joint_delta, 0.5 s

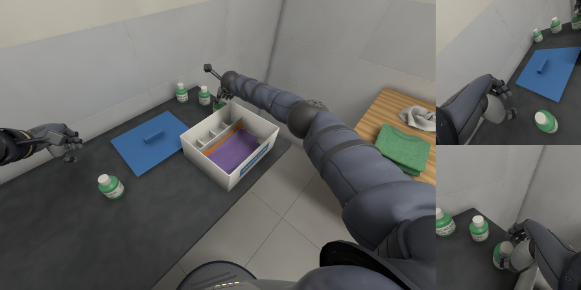R joints 74 19 -81 41 44 -48 87, 813 -213 99, 29 31 -91, 75 -66 2, 47, tips 15 17 125, 21 78 125, 4 78 126, -13 79 122, -28 81 109. L joints 85 74 -86 124 52 -61 57, 523 287 211, 14 -1 -99, -99 6 -14, 28, tips 15 -25 124, 21 -68 125, 4 -68 126, -12 -69 122, -28 -71 109. Torso joints 699. Base. Head -15 50. Camera 125 -20 606, 62 -17 -77, -26 -97 0

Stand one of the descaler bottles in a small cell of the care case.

R498497499496496501500496t500503500i500496500m500497499r500498500l500497500 L500500500500500500500501t500501501i500500500r500500500l500500500 B500500500
